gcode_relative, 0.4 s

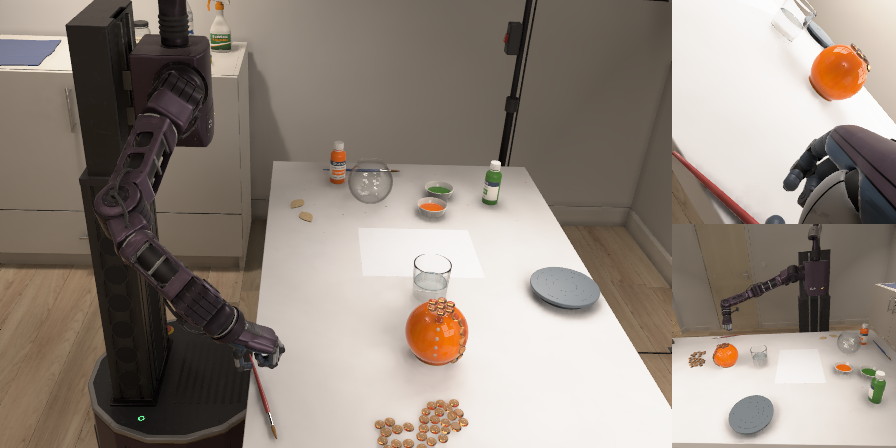R 270 -612 799, 3 0 -100, 95 31 3, 12, tips 14 22 91, 14 57 91, 5 36 62, -8 34 55, -18 33 50. Camera 341 -1593 1658, 5 87 -50, 100 -3 4

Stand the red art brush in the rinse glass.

G91 G1 X-0.8 Y-5.8 Z-23.5 A0.4 B1.2 C-2.5 S11.5
